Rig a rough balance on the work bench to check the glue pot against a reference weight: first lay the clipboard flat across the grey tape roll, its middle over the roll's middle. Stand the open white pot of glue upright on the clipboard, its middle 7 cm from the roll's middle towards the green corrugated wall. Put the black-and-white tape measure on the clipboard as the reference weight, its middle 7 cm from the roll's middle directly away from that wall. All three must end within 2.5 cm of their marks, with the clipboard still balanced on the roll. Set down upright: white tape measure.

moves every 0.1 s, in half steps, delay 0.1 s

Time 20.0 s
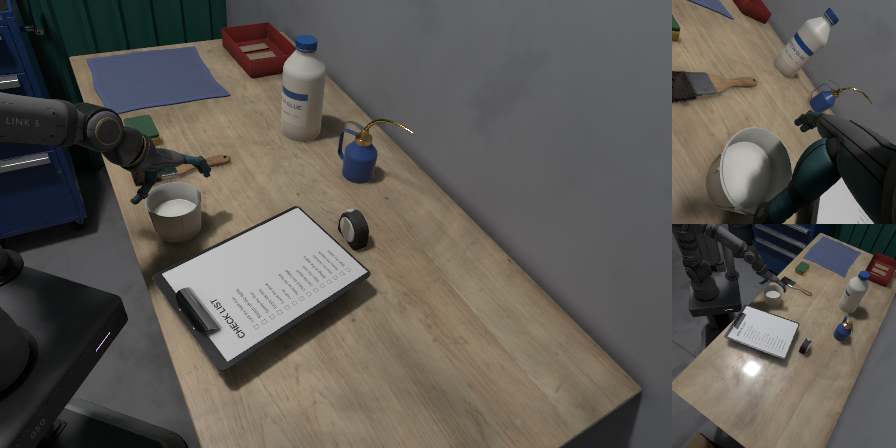C543 R439652421500600500573500569081t513469589i518610590m504611591e380570344

R496548501
R499528498
R500514497
R502502499
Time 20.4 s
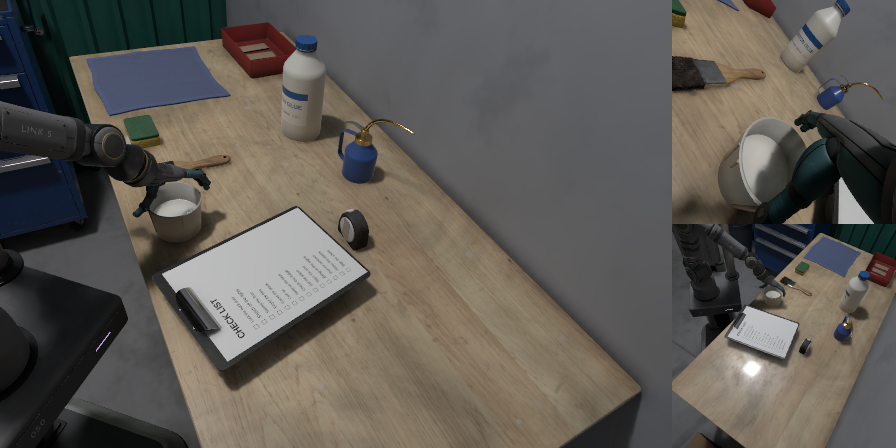C543 R438659422500600500573500569081t513469589i518610590m504611591e383570346

Rt500502502i500498502m500497502
Rt500505504i500496504m500495504
Ri500495504m500495504
Rt500503503i500495504m500496504
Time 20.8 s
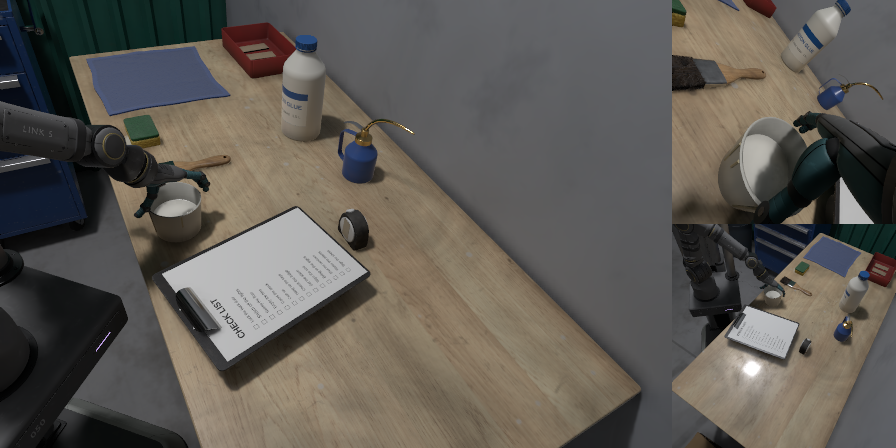C543 R438659422500600500573500569081t513473592i518606593m504607594e384570346

Ri500494504m500495504
Ri500495504m500495504
Rt500502502i500495504m500495504
Rt500503502i500495503m500495503
